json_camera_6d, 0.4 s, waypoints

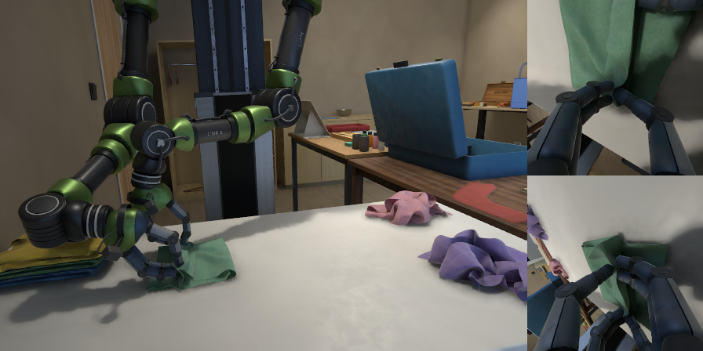R -174 174 651, 70 64 31, -70 70 13, 2, tips 0 -10 144, 12 9 145, -12 9 145. L -194 147 762, 45 84 30, -86 50 -12, 1, tips 0 9 144, 12 -10 145, -12 -10 145. Base. Camera 1149, -4 -97 -24
{"right": {"position": [-0.174, 0.174, 0.651], "rotation": [0.135, 0.309, -0.941, -0.702, 0.701, 0.129], "gripper": 0.002, "thumb": [0.000, -0.010, 0.144], "index": [0.012, 0.009, 0.145], "middle": [-0.012, 0.009, 0.145]}, "left": {"position": [-0.194, 0.147, 0.762], "rotation": [0.249, 0.207, -0.946, -0.858, 0.500, -0.117], "gripper": 0.001, "thumb": [0.000, 0.009, 0.144], "index": [0.012, -0.010, 0.145], "middle": [-0.012, -0.010, 0.145]}, "base": [0.000, 0.000, 0.000]}

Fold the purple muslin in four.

{"right": {"position": [-0.174, 0.173, 0.651], "rotation": [0.135, 0.309, -0.941, -0.702, 0.701, 0.129], "gripper": 0.022, "thumb": [0.000, -0.020, 0.145], "index": [0.012, 0.020, 0.147], "middle": [-0.012, 0.019, 0.147]}, "left": {"position": [-0.194, 0.147, 0.762], "rotation": [0.249, 0.207, -0.946, -0.858, 0.500, -0.116], "gripper": 0.023, "thumb": [0.000, 0.020, 0.145], "index": [0.012, -0.019, 0.146], "middle": [-0.012, -0.020, 0.146]}, "base": [0.000, 0.000, 0.000]}
